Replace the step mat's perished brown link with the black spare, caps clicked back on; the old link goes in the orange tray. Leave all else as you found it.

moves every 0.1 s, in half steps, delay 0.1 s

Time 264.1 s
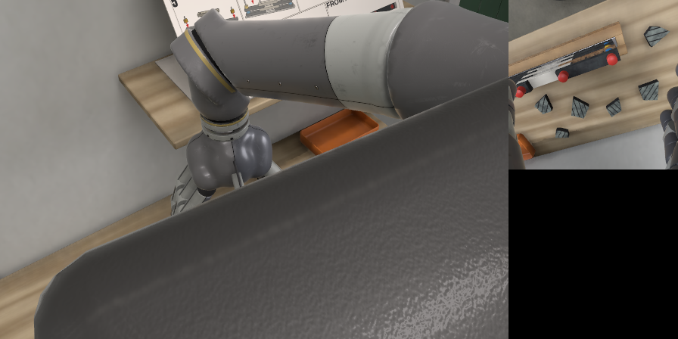C546 R484649371500600500401500483152t500408676i530590678m500590678r470590678e549551302

hold
Ri500503499r500503499
Ri500513494r500513494
Ri500520490r500520490
Ri500528482r500528482
Ri500522485r500522485
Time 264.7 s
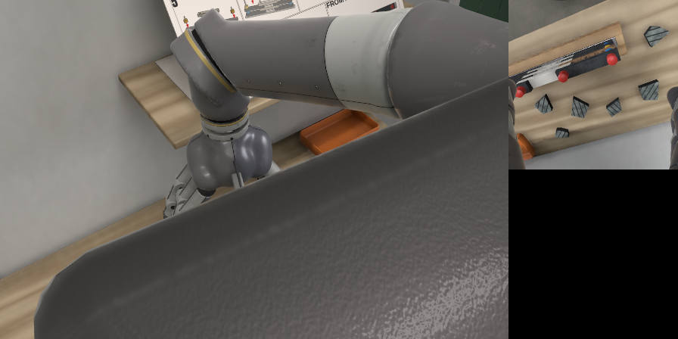C546 R484649371500600500401500483152t500408676i530605671m500590678r470605671e549551302

Ri500515489r500515489
Ri500507494r500507494
hold
Ri500502498r500502498
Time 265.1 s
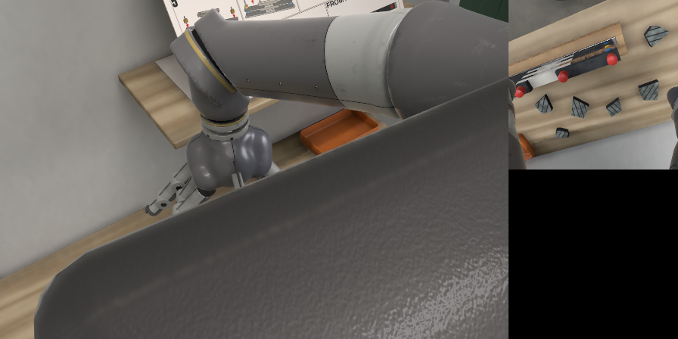C546 R484649371500600500401500483152t500407676i530623659m500590678r470623659e549551302

Ri500504496r500504496 B495500500
B483500500
B469500500
B456500501
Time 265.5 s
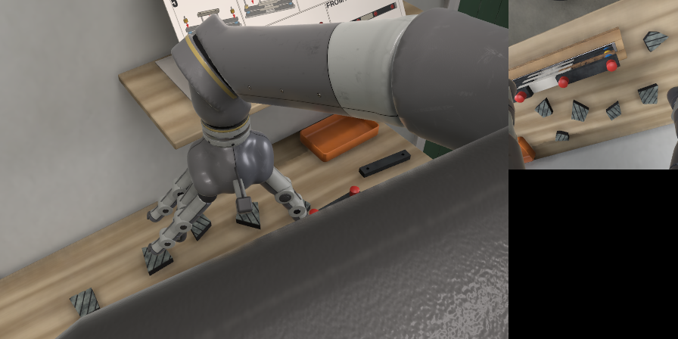C546 R485649366500600499401500483152t500407676i530622659m500590678r470622659e549551299

Ri500503497r500503497 B448500501
B446500500
B450500500
Ri500503497r500503497 B459500501
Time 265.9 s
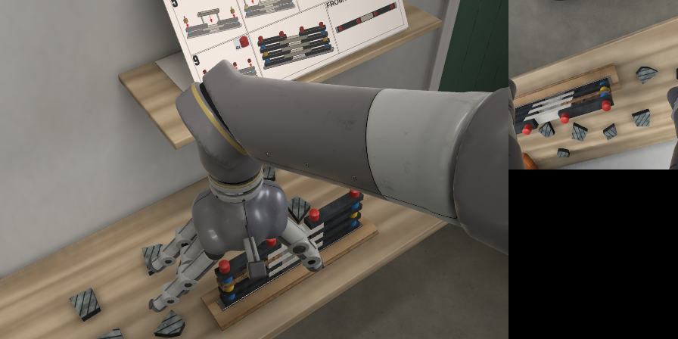C546 R488649343500600500401500483152t500407676i530621660m500590678r470621660e553551278

B471500501
B486500500
hold
Ri500503497r500503497
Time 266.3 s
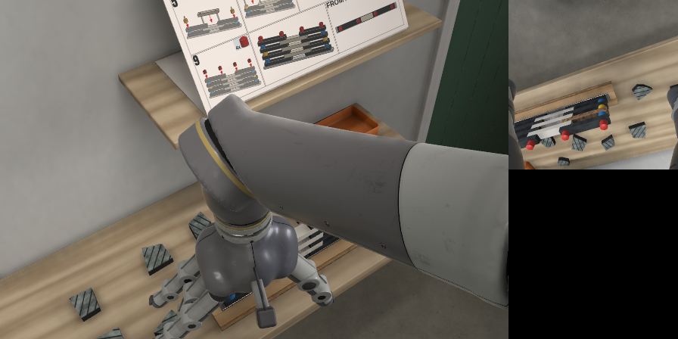C546 R490649333500600500401500483152t500407676i530621661m500590678r470621661e555551264

hold
hold
Ri500503497r500503497
hold
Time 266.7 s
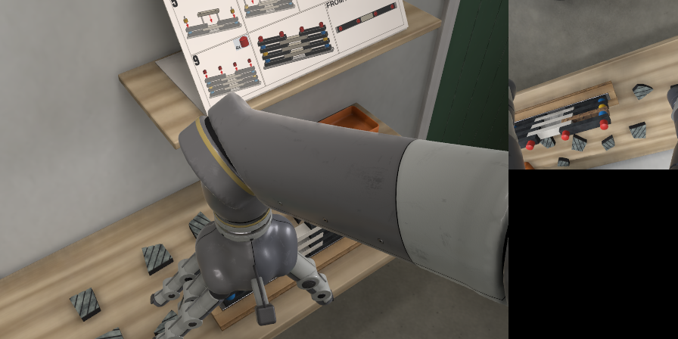C546 R490649333500600500401500483152t500407676i530619662m500590678r470619662e555551265

Ri500503497r500503497
Ri500506495r500506495
hold
Rt500502500m500498500
R505510503500512500500t500511500i500503497m500489500r500503497
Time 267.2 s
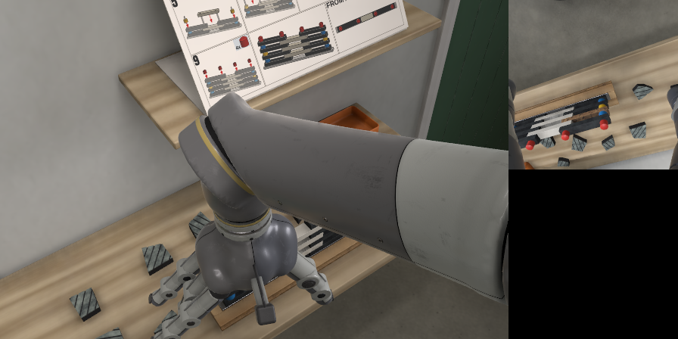C546 R490649333500600500401500483152t500407676i530623659m500590678r470623659e555551265

R510524507500526500500t500512500m500488500
R512536511500532500500t500511499m500489499
R512544515502532501500t500508499m500490499
R502538526502532501500t500507500m500489500
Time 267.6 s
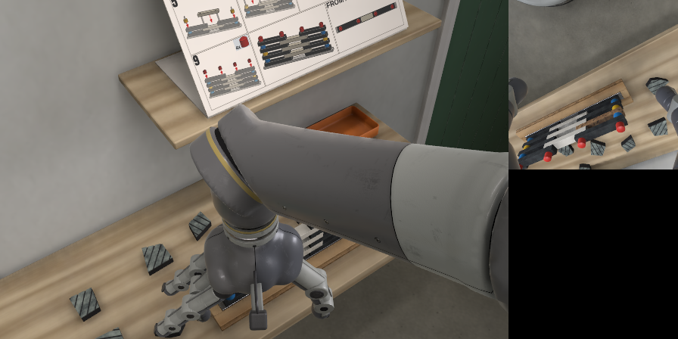C546 R492655335500600500400500503133t500420676i530624657m500576678r470621660e554551266

R488522540502532501500t500506500m500488500
R479516549501532503500t500507500m500488500
R478514548499532502500t500507500m500488500
R478512548500532500500t500508500m500488500
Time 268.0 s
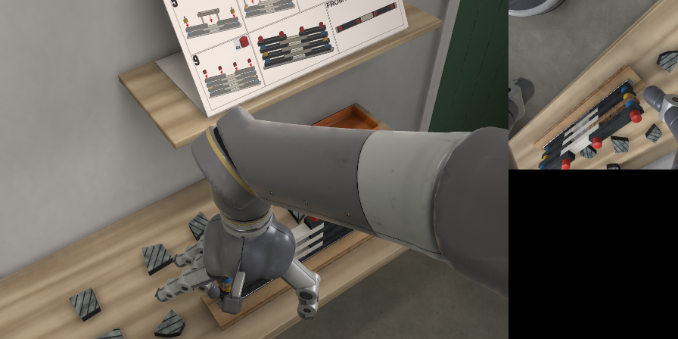C546 R489661344499600500404499528111t500428676i530624657m500562678r470621660e550552274

R476512547502532501500t500508499m500488500
R476512547502532501500t500509499m500488500
R476512547502532501500t500509500m500488500
R476514547502532501500t500509500m500488500
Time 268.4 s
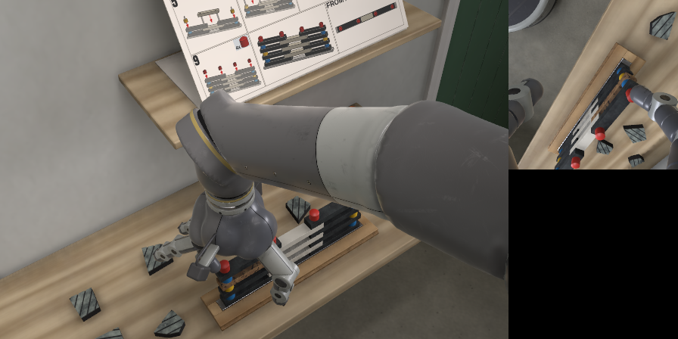C546 R484663355500600500414500551088t500437676i530624657m500548678r470621660e543555284

R476512547502532501500t500510500m500488500
R477512545502532501500t500510500m500488500
R479512542503532502500t500510500m500488500
R483508532503532502500t500512500m500494500
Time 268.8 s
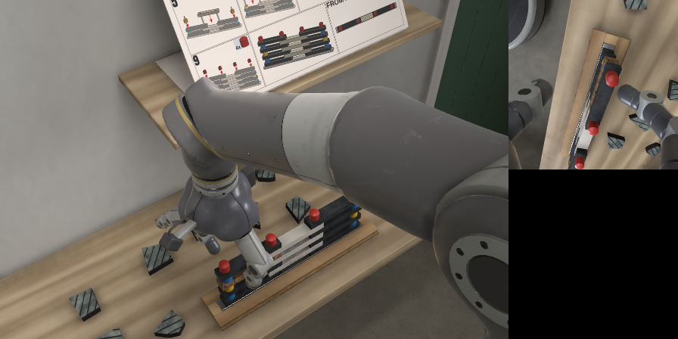C546 R479666365500600501430499572063t500447676i530624657m500534678r470621660e537560293

R487504523502532501500t500512500m500495500
R494502513502520501500t500512500m500496500
R499502504t500512500
Rt500512500
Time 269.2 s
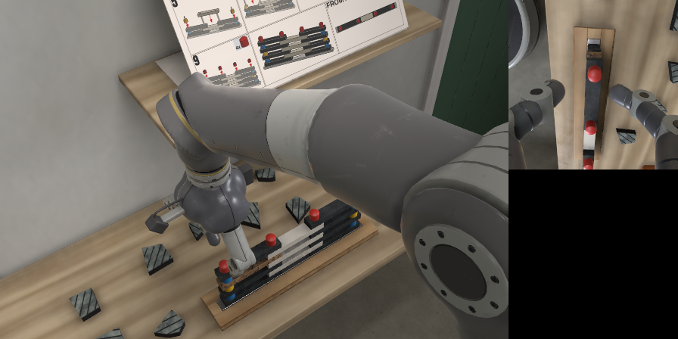C546 R476668370499600502445498583044t500460676i530624657m500527678r470621660e534562296

R500500500500500500500t500502499m500497499
Rt500509498i500496503m500484495r500501499
Rt500505500i500501500m500501500r500504497
R499506502t500509498i500498502m500490497r500502498
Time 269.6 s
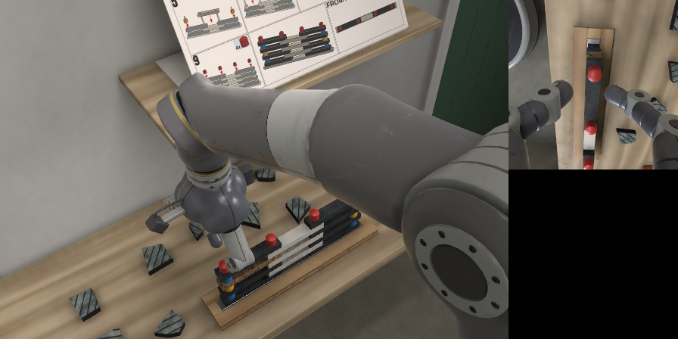C546 R476668370499600502445498583026t500469675i530622659m500518676r470620661e534562296

R496516502t500502501i500503498m500508503r500504496
R496522502m500506502
R499522502i500501499
R499514502
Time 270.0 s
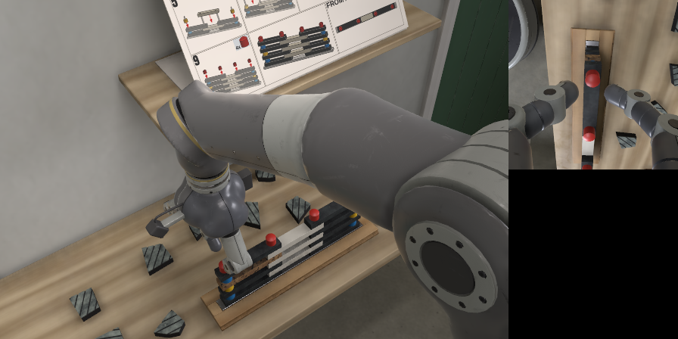C546 R476671370499600502445498583028t500472676i530625657m500523678r470624657e533563298

hold
hold
hold
R503516499t500505500m500495500
R503532499
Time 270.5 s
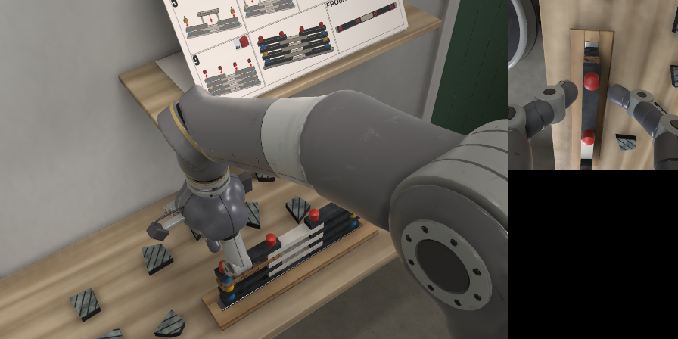C546 R475672370499600502445498583030t500472676i530624657m500525678r470625657e532563298

R500530500t500505500m500494500
R500518500t500505500m500494500
R500506500t500505500m500495500
R500502500t500505500m500494500
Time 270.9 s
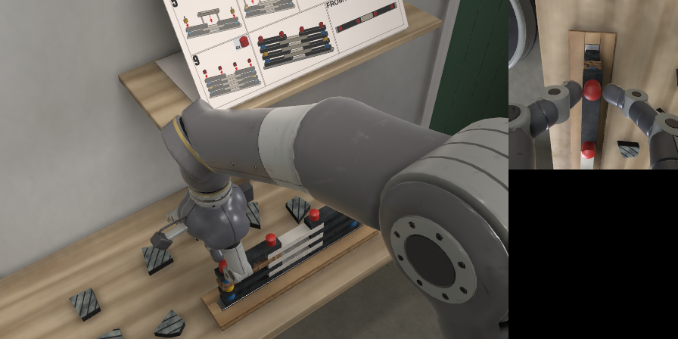C546 R476678370499600502445498583019t500477676i530624657m500519678r470625657e531565300

Rt500501500m500498500
Rt500511495i500497503m500482492r500497503
Rt500522490i500493506m500466482r500493506
Rt500530484m500456472r500493506
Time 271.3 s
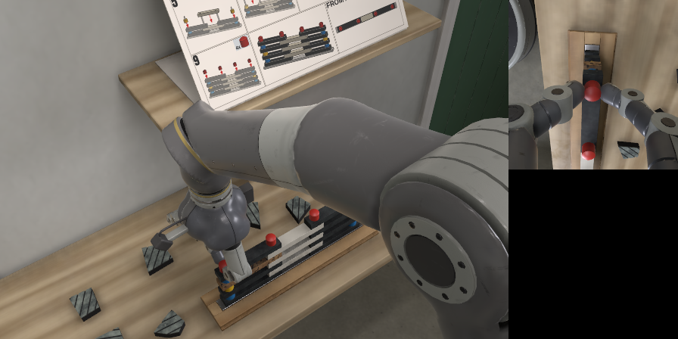C546 R476679370499600502445498583013t500480676i530624658m500516678r470624658e531565300

Rt500529485i500492506m500457473r500492506
R498498499t500529485i500492506r500492506
R495494497i500492506r500492506
R493488496i500492505r500492505
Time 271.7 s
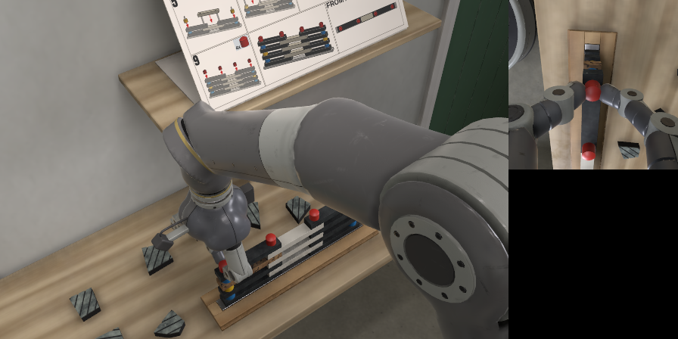C546 R476679370499600502445498584010t500481675i530614666m500515677r470614666e531565300

R495480497i500492505r500492505
R497476498t500528486i500492505r500492505
R498486499i500492505r500492505
Rt500523489i500492504m500463479r500492505
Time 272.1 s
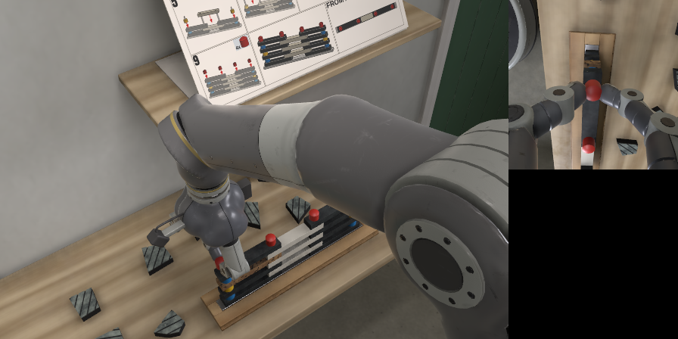C546 R475675370499600502445498583010t500482674i530604672m500515677r470605672e532564299

Rt500518493i500493504m500470485r500491504
Rt500512496i500495503m500478491
R502496501t500510496i500496501m500481492r500497501
R507478504t500509497i500500499m500484494r500497501
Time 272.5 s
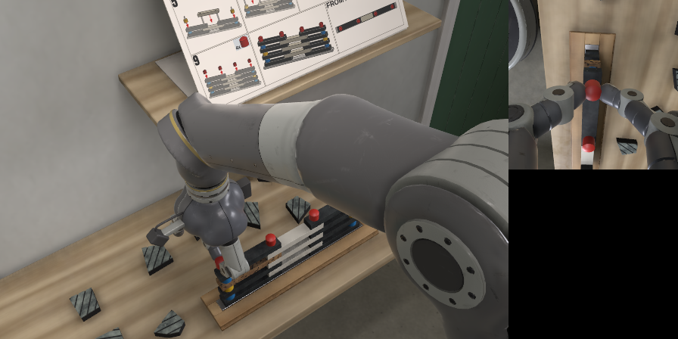C546 R475675370499600502445498583011t500481675i530597676m500515678r470595676e532564299

R519460511t500508498m500487495r500499500
R548460525t500507498i500499500m500489495
R576472541t500506498i500498501m500490496
R592488549r500501500
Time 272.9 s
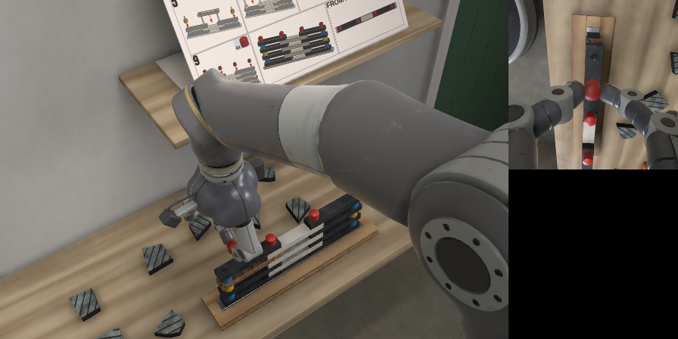C546 R483667374499600502445498583012t500480676i530595676m500516678r470593677e535562297

R595496549t500507498m500488496
R596498550t500508497m500487495r500501500
R596500550m500486495
R595502552500502500500t500509497m500485494
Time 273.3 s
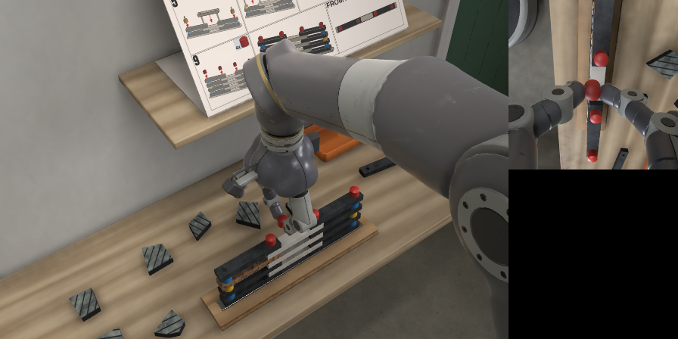C546 R504666385499600502445498583012t500480676i530594677m500516678r470594677e542561299

R595500552t500510496m500484493
R596500550
R596502550t500509497m500486495
R595502552m500485494
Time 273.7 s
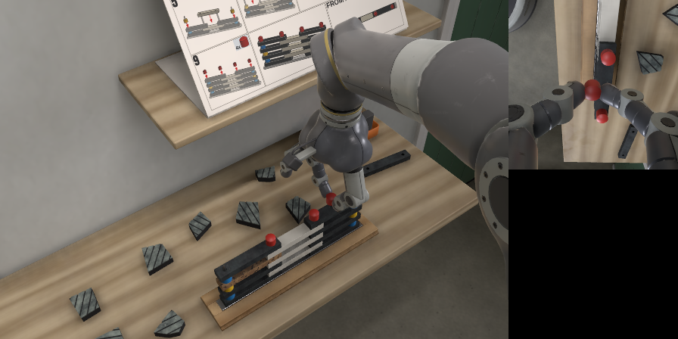C546 R525667397499600501445498584012t500480675i530594677m500516678r470595676e547563305

R596510550
R587532546
R576556541t500506498m500490496
R558580532t500507497m500488495
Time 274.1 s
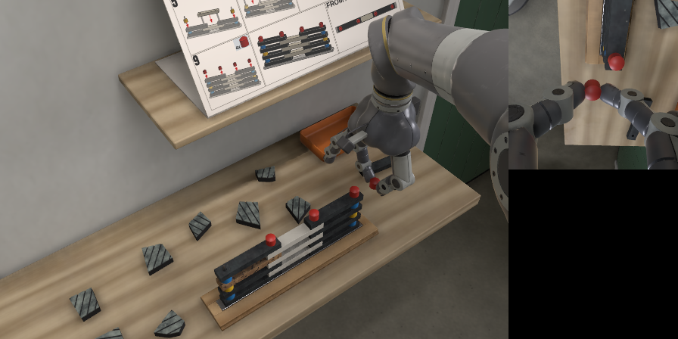C546 R546672407499600501445498584012t500480676i530594677m500516678r470595676e553567313

R542594521t500508497m500487495
R525602512t500509497m500485494
R513604506
R505588503
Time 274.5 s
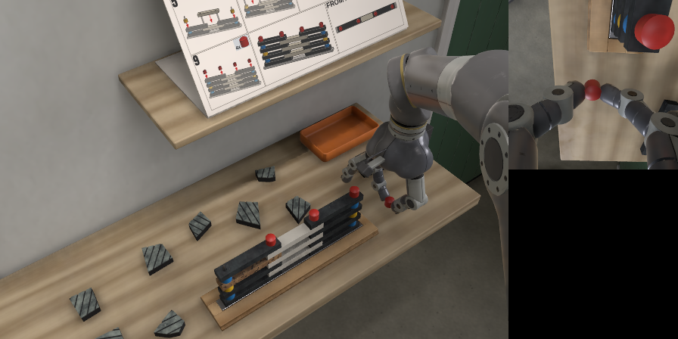C546 R554693412499600501445499584012t500480675i530594677m500516678r470595676e556575323

R500566500
R498540499
R498520499
R498508499t500508497m500487495
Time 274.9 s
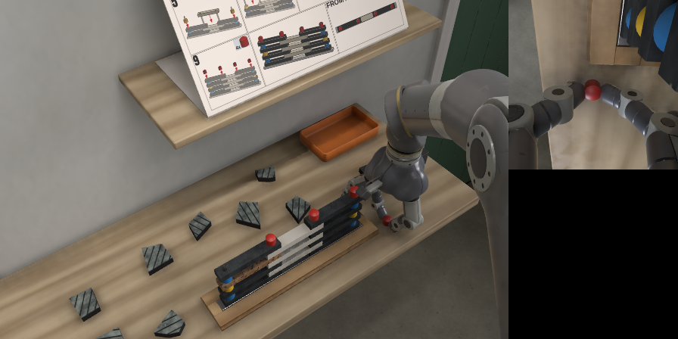C546 R555706412499600501446498584012t500480676i530594677m500516678r470595677e556581329

Rt500506498m500489496
Rt500507498m500487495
Rt500508497m500485494
Rt500506498m500488496
R498502499t500502500m500496499
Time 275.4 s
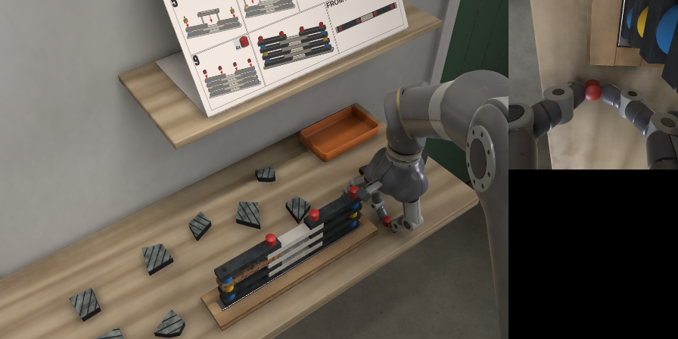C546 R555706412499600502446498584012t500481675i530594677m500516678r470595676e556581330

Rt500499500m500501500
Rt500497500m500502500
R498502499t500496500m500503500
R498500499t500495500m500504499
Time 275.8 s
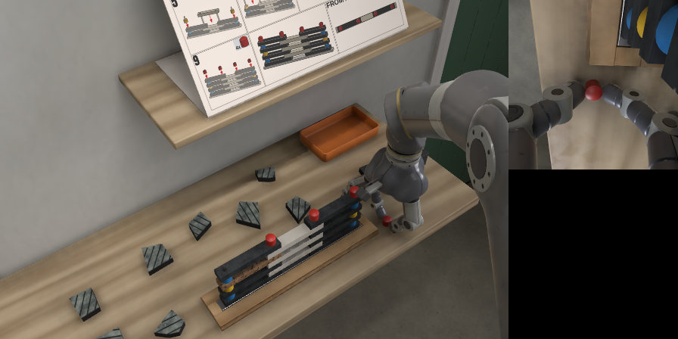C546 R555706412499600502446498584015t500480675i530594677m500518679r470595676e556581329

R498496499t500491500i500515492m500509499r500515492
R500484500t500490501i500520489m500507500r500519489
R500468500t500496500i500524485m500504500r500519489
R498446499i500516489r500516489
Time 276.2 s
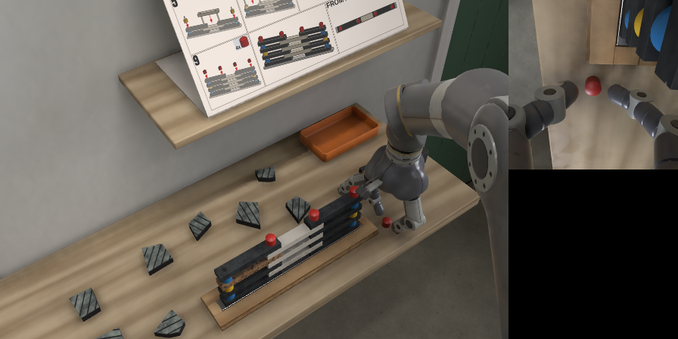C546 R555704412499600502446498584031t500471676i530609669m500526678r470609669e556580329

R494426498i500511491r500512491
R487412494t500501500i500506495
R481406489r500504496
R463412483i500502498
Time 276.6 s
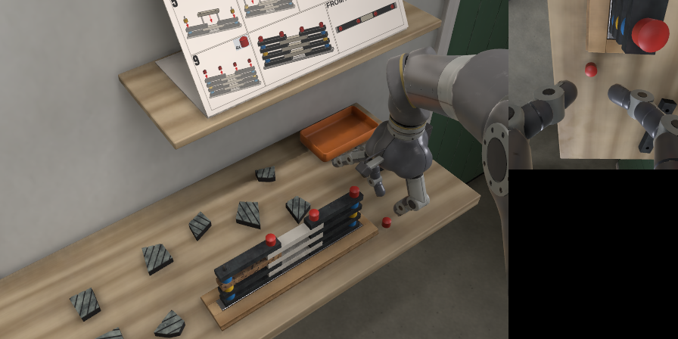C546 R553686411499600502446497584031t500471675i530623658m500526678r470622659e556574322

R447422474r500503497
R428444467r500505496
R417466459i500501499
R409484456
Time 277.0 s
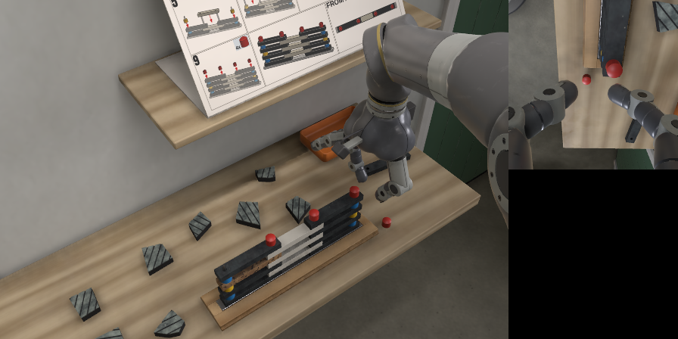C546 R540671405499600502446497584031t500472675i530624657m500526678r470623659e552567313

R409494456r500501499
R409500456
R407500455
R407500455
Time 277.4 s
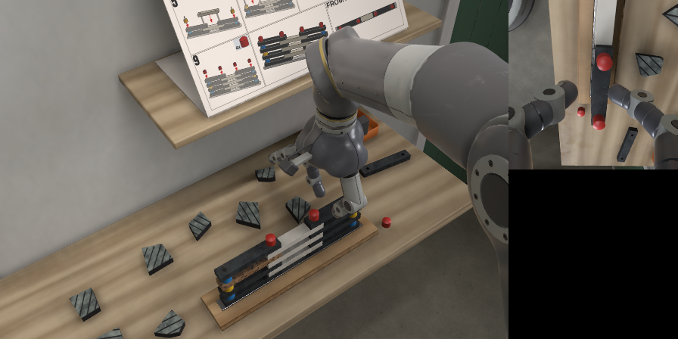C546 R519670395499600502446498584031t500472675i530624657m500526678r470625656e547564306

R412502456
R422504462
R435506468
R457510478
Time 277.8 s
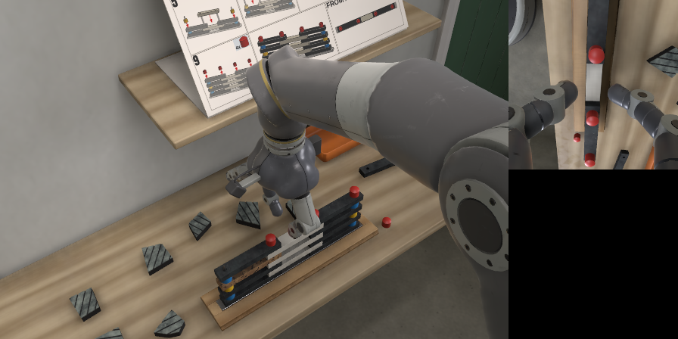C546 R500671386499600502446498584031t500472675i530624657m500526678r470625656e541563302

R476512489
R491508496
hold
hold
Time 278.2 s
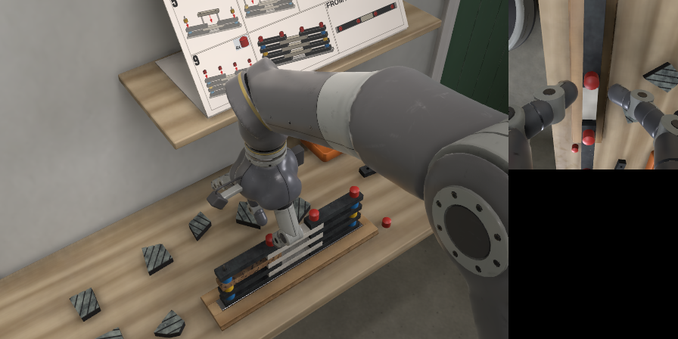C546 R495673383499600502446498584031t500472675i530624657m500526678r470625656e539563302

hold
hold
R500516500t500504500m500495500
R499530497e488506507
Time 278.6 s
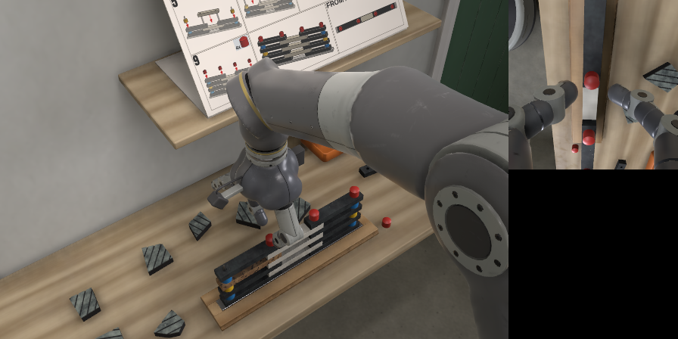C546 R495673383499600502446498584030t500472675i530624657m500526678r470625656e539563302

R500530500t500504500
R500518500t500504500m500495500
R500508500t500504500m500495500
Rt500504500m500495500
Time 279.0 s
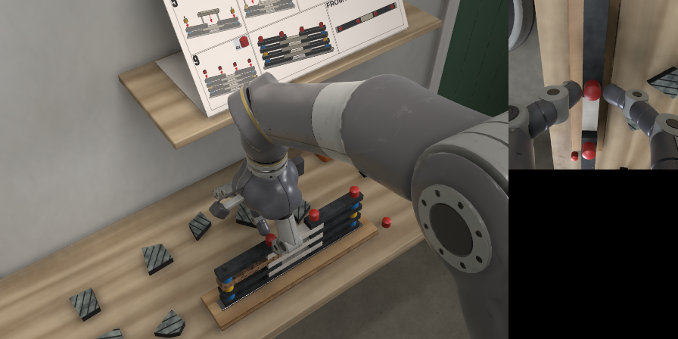C546 R496678383499600502446498584020t500477675i530624657m500520678r470625656e537565304

Rt500504500m500495500
Rt500499500m500499499
Rt500510496i500497503m500483492r500496503
Rt500521490i500493506m500467482r500493506
Rt500529485m500457474r500493506
